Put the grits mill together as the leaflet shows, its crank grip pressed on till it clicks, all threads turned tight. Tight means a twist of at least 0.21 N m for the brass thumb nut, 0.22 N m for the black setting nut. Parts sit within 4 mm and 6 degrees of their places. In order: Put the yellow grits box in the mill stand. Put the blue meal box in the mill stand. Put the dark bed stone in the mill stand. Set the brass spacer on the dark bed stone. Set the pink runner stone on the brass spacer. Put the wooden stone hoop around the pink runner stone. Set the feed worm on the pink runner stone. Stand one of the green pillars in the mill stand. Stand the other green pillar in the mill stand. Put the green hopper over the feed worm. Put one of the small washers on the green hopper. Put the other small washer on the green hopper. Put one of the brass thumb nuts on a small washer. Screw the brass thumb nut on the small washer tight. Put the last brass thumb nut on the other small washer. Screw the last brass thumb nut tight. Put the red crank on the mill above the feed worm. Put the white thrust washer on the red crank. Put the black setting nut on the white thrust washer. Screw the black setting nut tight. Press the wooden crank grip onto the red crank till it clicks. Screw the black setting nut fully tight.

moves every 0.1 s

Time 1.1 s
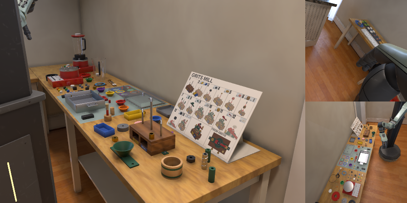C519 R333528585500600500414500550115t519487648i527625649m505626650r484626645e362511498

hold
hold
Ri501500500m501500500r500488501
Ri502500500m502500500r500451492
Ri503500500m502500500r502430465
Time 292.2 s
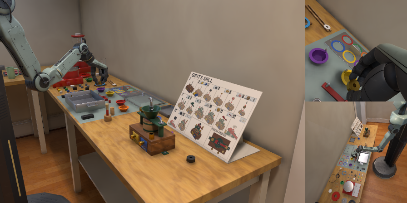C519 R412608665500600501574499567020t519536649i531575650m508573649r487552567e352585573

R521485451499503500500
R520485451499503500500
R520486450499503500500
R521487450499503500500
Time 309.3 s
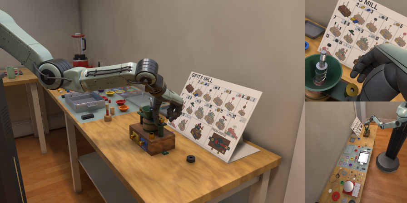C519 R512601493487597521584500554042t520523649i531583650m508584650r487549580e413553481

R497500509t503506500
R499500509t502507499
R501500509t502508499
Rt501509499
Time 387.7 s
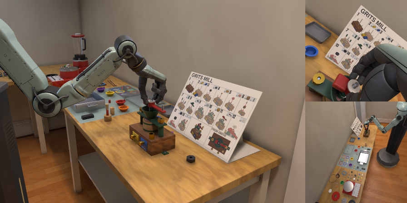C519 R499587507499600503585499553027t518532649i531578650m508578650r486551568e406578475

Rt501493500i500508500m500508500r500499503
Rt501495500i500509500m500506500r500498507
Rt501498500i500505500r500497508
Ri500501500r500499507
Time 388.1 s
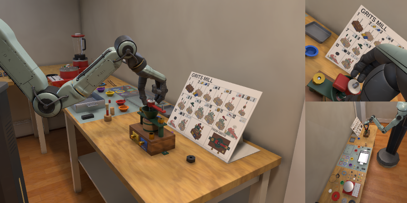C519 R499587507499600503585499553041t519526649i531587650m508585650r487549574e406578475

Ri500499500r500499505
Ri500499500r500500503
hold
R500498500r500500501
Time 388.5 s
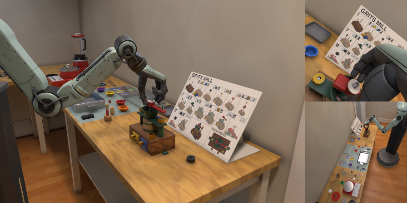C519 R499587507499600503585499553040t519527649i531586650m508585650r487548579e406578475

R501489498
R504482495t500499500i500501500m500502499
R514483483500501500500t500497500i500503500m500503499
R524489471499502500500m500503500
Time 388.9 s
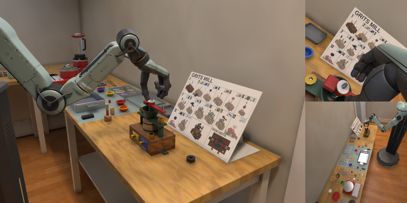C519 R503580502499600503585499552044t519525649i531588650m508588649r487548580e411575475

R530493464499503500500
R531497462500503500500
R530506463500504500500
R528516465499504499500
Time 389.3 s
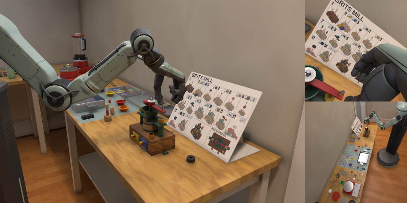C519 R517581486498600503588500548046t519524649i531589650m508589650r487548580e420569468

R524527470498503499500
R521534474499503499500
R519539477499504499500
R518541478499504499500
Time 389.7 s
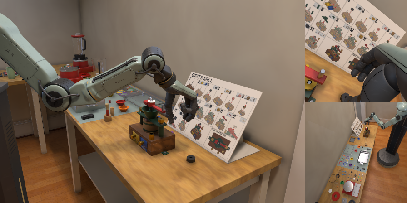C519 R527596475498600501590501544046t519524649i531589650m508589650r487548580e422567464

R517541479499503499500
R516539480499503498500
R514533483499503498500
R512528486499502499500
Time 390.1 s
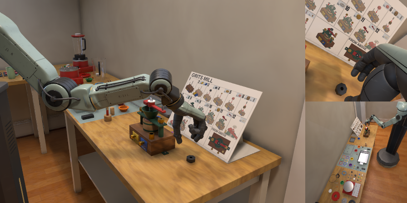C519 R534612467499600501592501540046t519524649i531589650m508589650r487548580e423566460

R509521489499502499500
R506515492
R503508497
R501502500
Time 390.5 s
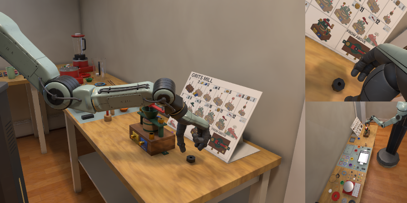C519 R536617464499600500592500539046t519524649i531589650m508589650r487548580e425564459

hold
hold
R501507504500497500500
R502513507500493500500
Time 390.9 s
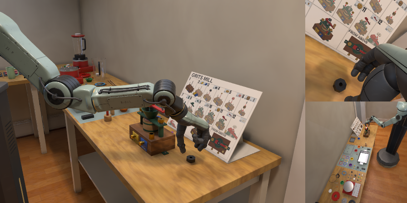C519 R536619465499600500591500542046t519524649i531589650m508589650r487548580e426564459

R502518510500491499500
R502520511499490499500
R502520510499492499500
R502518507500494500500
